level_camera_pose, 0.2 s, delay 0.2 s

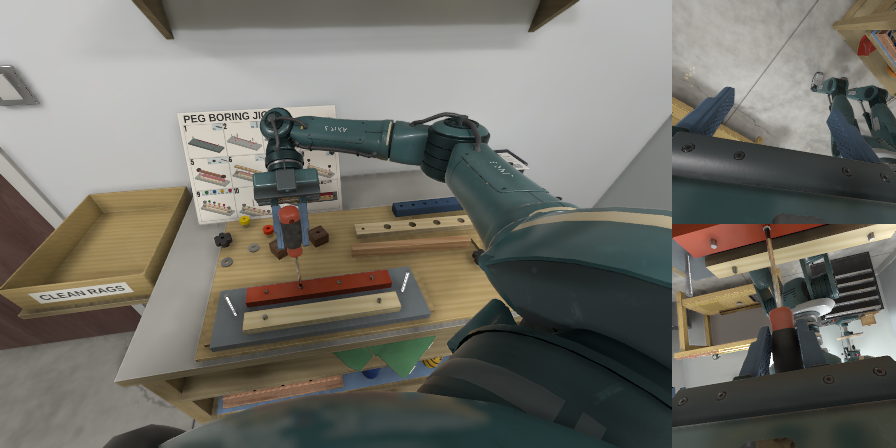R -74 318 312, 14 61 -78, 98 1 18, 30. L -558 213 -189, 0 100 0, 81 0 59, 110. Base. Head -36 42. Camera 502, 0 67 74, 100 0 0
R482580328514561422598501518030 L361553203500600500581500559110 B500500500 E500500

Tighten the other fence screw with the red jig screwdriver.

R482580328491562422599501489000
